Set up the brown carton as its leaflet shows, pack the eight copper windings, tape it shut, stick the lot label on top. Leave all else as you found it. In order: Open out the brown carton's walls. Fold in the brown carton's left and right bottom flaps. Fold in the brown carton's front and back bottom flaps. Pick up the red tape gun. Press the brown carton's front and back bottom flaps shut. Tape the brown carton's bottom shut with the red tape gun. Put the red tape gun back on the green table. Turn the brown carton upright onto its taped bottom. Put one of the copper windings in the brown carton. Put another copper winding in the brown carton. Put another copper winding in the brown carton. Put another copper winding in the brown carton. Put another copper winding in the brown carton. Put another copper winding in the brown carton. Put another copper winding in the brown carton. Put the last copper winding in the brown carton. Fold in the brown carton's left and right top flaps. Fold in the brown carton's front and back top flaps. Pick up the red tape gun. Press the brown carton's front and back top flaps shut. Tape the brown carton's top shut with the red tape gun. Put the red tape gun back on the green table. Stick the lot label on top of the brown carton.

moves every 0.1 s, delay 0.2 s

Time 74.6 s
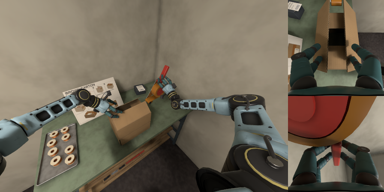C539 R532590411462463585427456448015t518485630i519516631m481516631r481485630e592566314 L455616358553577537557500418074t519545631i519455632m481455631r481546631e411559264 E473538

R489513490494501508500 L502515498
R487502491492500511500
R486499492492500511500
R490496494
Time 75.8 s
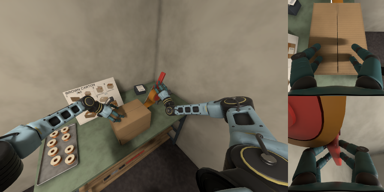C539 R526594407467466588432443453015t518481632i519512629m481516630r481484631e590568315 L456625360552577537558500418074t519545631i519455632m481455631r481545631e414565266 E473538

R486479491507500491500
R481481487510500486500 Lr500500501
R479483486512500484500
R478484485512499482500e499494502
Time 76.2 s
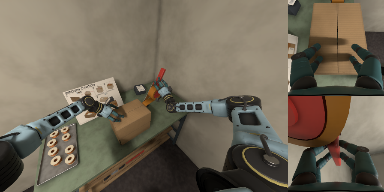C539 R524587405464464586429451450015t518483631i519514629m481515630r481484631e592567314 L456625360552577537557500418074t519545631i519455632m481456631r481545632e414565266 E473538

R477485484513499482500i499465478m499464477 Lm500499500
R475486483513499482500
R474487483513500482500 Lr500499500
R473489482513500482500
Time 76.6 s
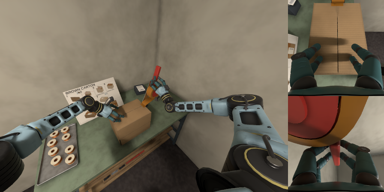C539 R517583401457461582422471445015t518484631i519515630m481515630r481484631e592565315 L456625360553577537557500418074t519545631i519455632m481456631r481545632e414565266 E473538

R472491481513500482500
R471493480511499483500 Lm500499500
R470494480510500486500i499463476m499463477r499540471
R468496479507500489500
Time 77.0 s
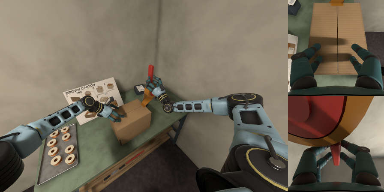C539 R507579394448459575418500443015t519485630i519516630m481516630r481485631e591565315 L456626360552577537557500418074t519545631i519455632m481455631r481545631e414565266 E473538

R467498478505500493500e489500508
R466499476504499494500e487501509
R465499476503499496500t500528485m499461476r499538473e485501510
R465501476503499496500e484503510
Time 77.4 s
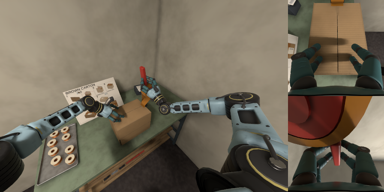C539 R499578388443459572419514444015t518484630i519516630m481517631r481485630e590565317 L456626360552577537557500418074t519545631i519455632m481455631r481545631e414565266 E473538

R466501477502500496500
R466500477503500496500
R468500478502500496500
R477500485502500497500
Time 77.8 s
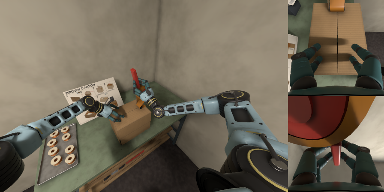C538 R486577379441460570420521444015t518485630i519516630m481517631r481485630e583566321 L456625360553577537557500418074t519545631i519455632m481455631r481545631e414565266 E473538

R488500492 Lr500500501
hold
Lm500499501
hold
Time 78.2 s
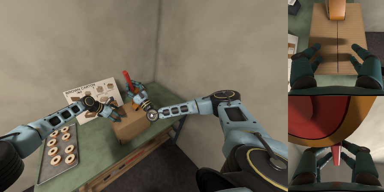C539 R479578374440460569420525445015t518485630i519516630m481517631r481485630e580567322 L456625360553577537557500418074t519545631i519455632m481455631r481545631e414565266 E473538

hold
R497500498500500499500 L487485490502503503500t500489500i500511500m500512500r500488500e483485492
R495500497501500498500 L473464480504508506500m500511500e467469482
R493501495 L460445469506511509500t500489500i500511500
R492501492502500498500 L456439460507514511500t500488500i500511500m500511500r500488500
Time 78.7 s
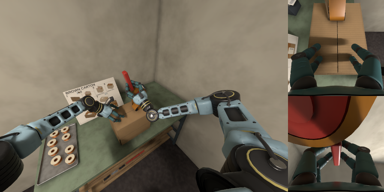C539 R478578374439460569421525444015t518485630i519516630m481516631r481485630e579567322 L454624358552577537556502417066t519540631i519459632m481459632r481541632e410561263 E473538

R493501491501500498500 L456442452508517513500t500488500i500512500m500512500r500488500
R493500493501500498500 L458447447508519515500t500488500i500513500m500512500r500488500
R494501494501500498500 L459454442509521516500t500487500i500513500m500513500r500487500e464470449
R493501495t501527485i499462476m499461475r499539472 L461459438509522517500t500489500i500513500m500513500r500487500
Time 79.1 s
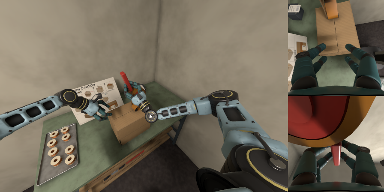C539 R477578372438461568421528445015t518485630i519516630m481517631r481485630e579567322 L441606345547581536541516410038t519526631i519472632m481472632r481527632e395548250 E473538

R494501494501500498500 L461463435509522518500t500492497i500512496m500512496r500488496
R493500494501500498500 L462464434509523518500t500496499i500506499m500505499r500495499
R493500494 L462465434509523519500t500492497i500511496m500511496r500489496
R491501493501500499500 L463466437509523518500t500485494i500521490m500521490r500480490e485496439
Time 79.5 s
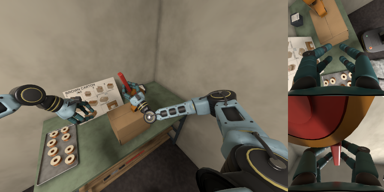C539 R474578370437461568422530445015t519485630i519516630m481517631r481485630e577567323 L427592325538585536514533407012t519514630i519486630m481486630r481514630e384540229 E473538

R482501486501500498500 L468469447508521518500t500499500i500504499m500503499r500497499
R471501478501500498500e473503509 L473474459507520516500t500506503i500494503m500494503r500506503
R462501472501500498500 L477477468507518516500r500507504
R458502470501500498500 L478478472507518515500
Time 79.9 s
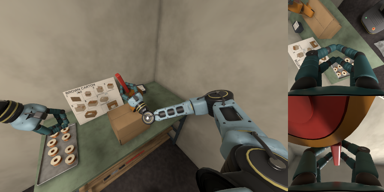C539 R470578368437461567423533446015t519485630i519516630m481517631r481485630e573568325 L415581306529588537483543411000t519508629i519494628m481493628r481507628e380540210 E473538

R457502470502499497500 L479478472508518515500i500497501
R457502469 L480478471508518515500
R458501468501499498500e458509503 L480478471508518515500
R458501468501500498500e455509501 L480478472507518515500
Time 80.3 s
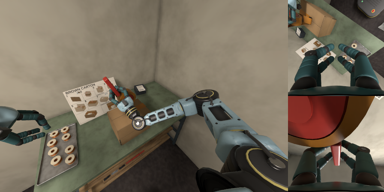C539 R456579358435462566424537446015t519485630i519516630m481517631r481485630e561571327 L408574297522589540458546421010t519513631i519488631m481487631r481512631e380542200 E473538

R458501469501500498500e455508499 L479478473507518515500
R458503470502500497500e455509496 L483479476508517514500
R461510471506500491500e461506495 L499484492507516513500
R464518473511500484500e467502495 L519489511507514512500
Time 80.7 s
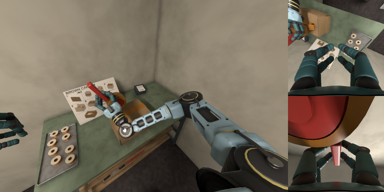C539 R442579348434462565425540447015t519485630i519516630m481517631r481485630e546574327 L400567288515588544436543437010t519513631i519487631m481487631r481512631e380545192 E473538

R468524475514500478500e471500495 L534494528506513511500
R469527478515500476500e473498495 L541495535506513511500
R469529478515500476500e472499493 L542496537506513511500
R468528477516499476500e470498492 L541496536506513510500
